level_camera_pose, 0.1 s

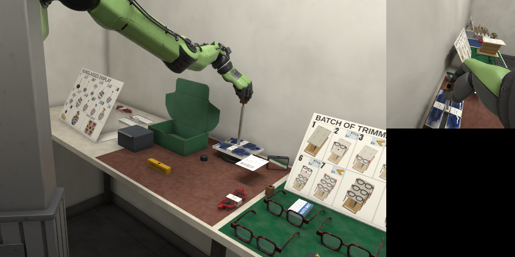R 228 306 1260, 27 88 39, 75 6 -66, 10, tips 17 29 124, 16 62 125, 7 45 62, -10 43 56. Base. Camera 578, 2 34 94, 100 -7 0
R557577565527588539575506434010t500500500i500500500m500500500r500500500 B500500500

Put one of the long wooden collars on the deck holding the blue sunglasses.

R557578565527588539575506434000t501520494i503481493r500499501
